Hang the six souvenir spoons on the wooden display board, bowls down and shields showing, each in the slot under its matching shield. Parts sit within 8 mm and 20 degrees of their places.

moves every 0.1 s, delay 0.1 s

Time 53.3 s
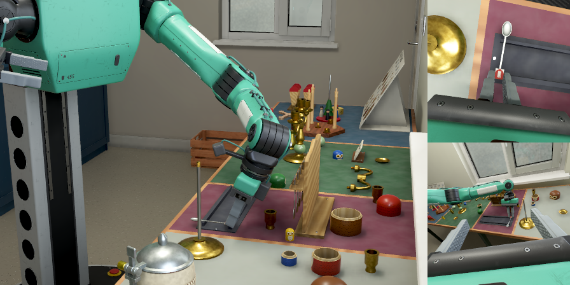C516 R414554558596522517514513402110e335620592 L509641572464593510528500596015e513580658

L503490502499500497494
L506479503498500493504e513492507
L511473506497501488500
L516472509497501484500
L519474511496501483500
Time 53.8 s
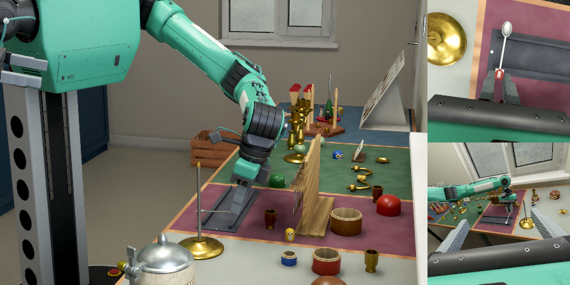C516 R414554558596522517514513402110e335620592 L513633574477597508529499596015e518578662

L520477512496501483500
L521481515496500482500
L521483516496500482500
L521486518496500482500
L521487518495500482500e515491520
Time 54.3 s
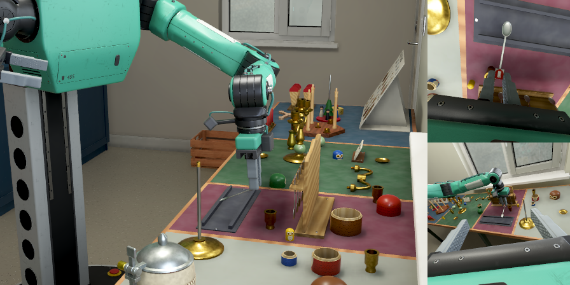C516 R414554558596522517514513402110e335620592 L525622581512599500529497596015e528573672

L520489519495500482500e514492521
L519490519495500483500e512493520
L518492519495500483500
L517492519495499482500
L515493518495499482500
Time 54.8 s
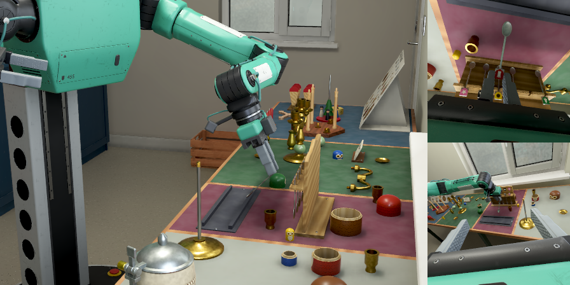C516 R414554558596522517514513402110e335620592 L536616591545589491527496596015e536569684

L513494517495500482500
L512495517494500483500
L511495516494500483500
L510496516494500482500e504499513
L509496516494500482500e503500512
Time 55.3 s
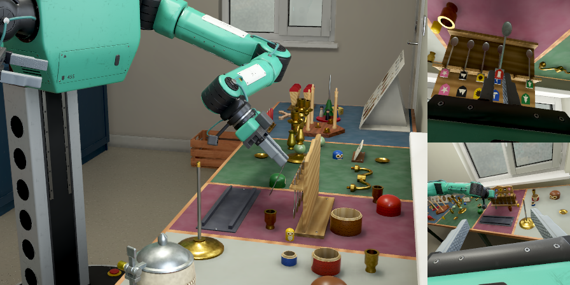C516 R414554559596522517514513402110e335620592 L543614600572568482526498597015e539569694

L509496516494500483500e502501512
L508497515494500483500e501503511
L510498512495500486500e501502509
L510499508496500490500e501501507
L507499504498500494500e501500503
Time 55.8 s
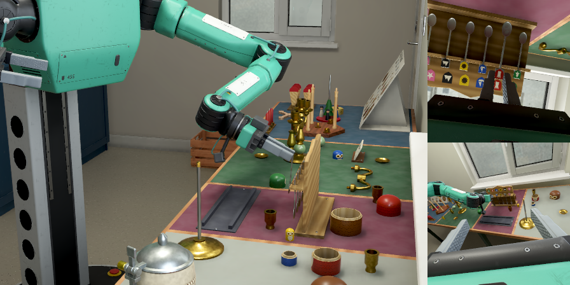C516 R414554559596522517514513402110e335621592 L548612607588541476526500597015e540569700

hold
L500499501500500500500
hold
L500499501
L505499499500500501500
L511499497500500502500
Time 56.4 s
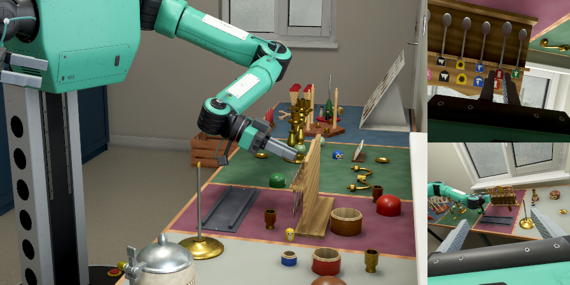C516 R414554559596522517514513402110e335621591 L549612607589538476526500597015e540569701

L512499497499500502500
L510499498
L506501499
L503503499
L501502500
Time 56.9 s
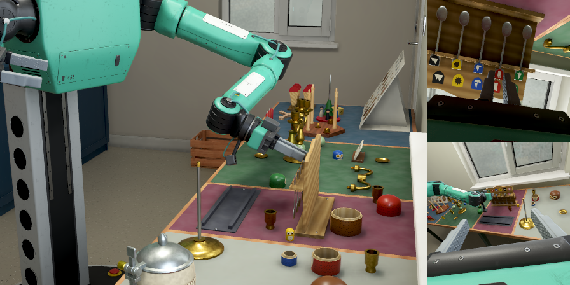C516 R414554559596522517514513402110e335621591 L555613606588540476526501597015e541568702

hold
hold
L500499501500500500510
L500499501500500500509
hold
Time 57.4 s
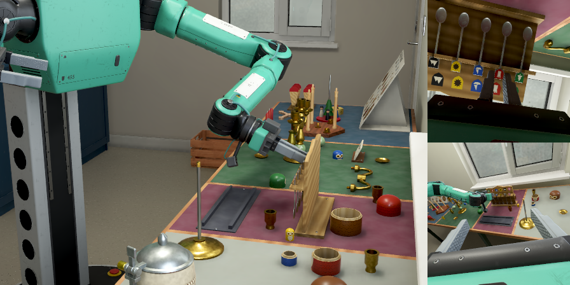C516 R414554559596522517514513402110e335621591 L555613606588540476526501597024e541569702

hold
hold
hold
L491497506501500499500e501497500
L482494513502501499500
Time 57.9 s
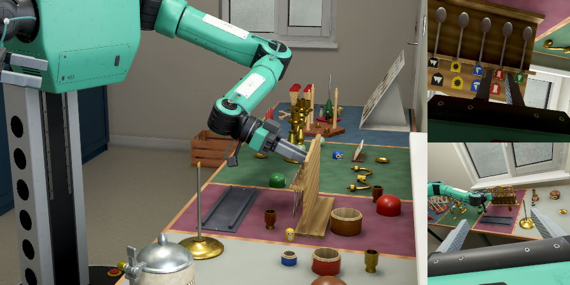C516 R414554558596522517514513402110e335621591 L555613606588540476526501597024e541569702

L476490523504501498500
L473489532506501496500e503498512
L474488538504501497500e503496516
L475488540502500499500e503497521
L476488542499499500500e502499524
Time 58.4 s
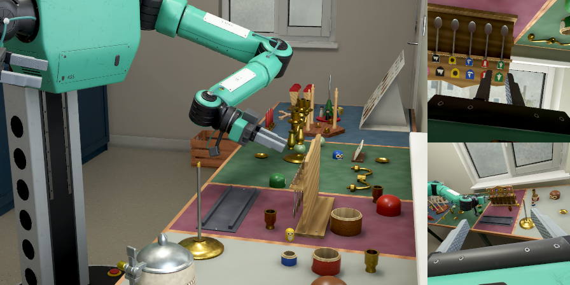C516 R414554558596522517514513402110e335621592 L542609619589538476528493596024e542567708

L477489540496499502500e500501525
L480491533495498503500e500502522
L485493524495498503500e499502515
L492496513
hold
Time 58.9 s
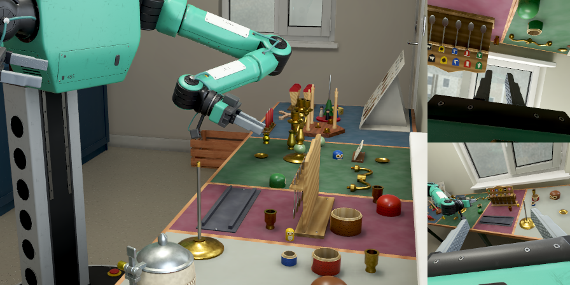C516 R414554559596522517514513402110e335621592 L531604637588540475527500596024e542567720

hold
hold
hold
hold
hold
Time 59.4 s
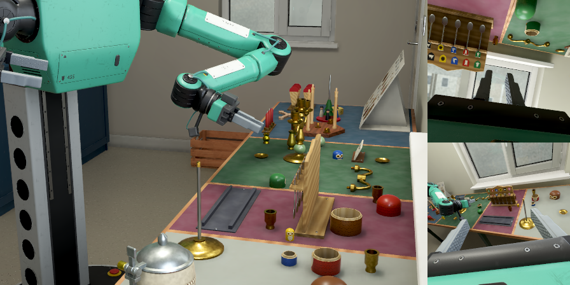C516 R414554559596522517514513402110e335621591 L530603638588540476526501596024e542567720

hold
hold
hold
hold
hold
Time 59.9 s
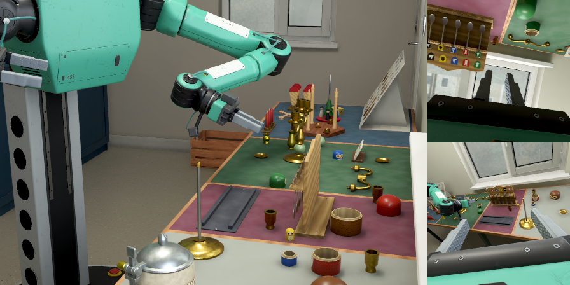C516 R414554559596522517514513402110e335621591 L530603638588540476526501596024e542567720

done
